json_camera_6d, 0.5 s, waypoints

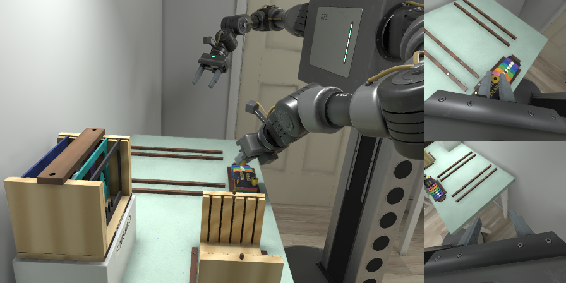R -34 -220 1276, -43 85 -30, -84 -25 48, 63. L 80 45 872, -40 41 82, 86 -14 48, 17. Camera 441, 6 -93 -37
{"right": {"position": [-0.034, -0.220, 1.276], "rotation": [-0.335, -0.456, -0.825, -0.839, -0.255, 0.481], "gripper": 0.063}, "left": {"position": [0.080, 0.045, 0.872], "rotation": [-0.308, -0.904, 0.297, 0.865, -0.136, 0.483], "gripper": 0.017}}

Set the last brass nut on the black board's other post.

{"right": {"position": [-0.034, -0.219, 1.276], "rotation": [-0.335, -0.456, -0.825, -0.839, -0.255, 0.481], "gripper": 0.063}, "left": {"position": [0.082, 0.071, 0.808], "rotation": [-0.315, -0.902, 0.296, 0.861, -0.140, 0.489], "gripper": 0.010}}
